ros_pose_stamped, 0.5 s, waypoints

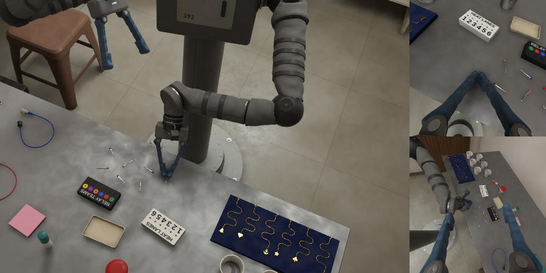R 391 -176 392, 53 42 -73, 81 -50 31, 124. L 516 -38 18, 64 2 -76, 3 -100 0, 0. Camera 1210 86 1320, -55 -2 -84, -15 99 8
right_pose: {position: {x: 0.3909, y: -0.1758, z: 0.3917}, orientation: {x: -0.784, y: -0.501, z: -0.365, w: 0.037}}
right_gripper: {position: 0.1240}
left_pose: {position: {x: 0.5163, y: -0.0385, z: 0.0180}, orientation: {x: -0.939, y: -0.015, z: -0.343, w: 0.005}}
left_gripper: {position: 0.0000}

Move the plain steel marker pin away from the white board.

right_pose: {position: {x: 0.3910, y: -0.1759, z: 0.3916}, orientation: {x: -0.784, y: -0.500, z: -0.365, w: 0.037}}
left_pose: {position: {x: 0.4658, y: -0.0306, z: 0.0166}, orientation: {x: -0.916, y: 0.083, z: -0.391, w: -0.035}}
